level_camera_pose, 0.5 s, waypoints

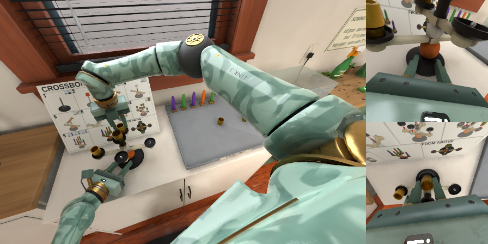R -249 405 347, -1 100 0, 90 1 43, 28. L -244 526 251, 27 30 91, 96 0 -29, 41. Base. Head -37 48. Camera 553, 0 74 67, 100 0 0
R438601337499600500590501543028 L439631313527530591596500471041 B500500500 E500500

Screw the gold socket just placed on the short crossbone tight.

R438602337499600500584501445000 L439634313527532591596500471040
